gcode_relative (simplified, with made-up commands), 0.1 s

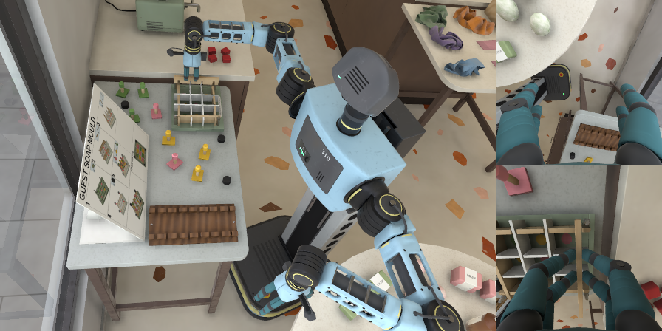R 267 -616 958, 1 -2 -100, -32 -95 1, 2, tips 19 -9 131, 19 9 131, -19 10 131, -19 -9 131. L 345 296 1050, 0 0 -100, 100 -5 0, 112, tips 19 66 131, 19 -66 131, -19 -66 131, -19 66 131. Base. Camera 691 454 2031, -35 -46 -81, -90 41 16

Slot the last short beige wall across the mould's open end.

T1 G91 G1 X0.0 Y-0.2 Z-2.5 A0.0 B0.0 C0.0 S0.0
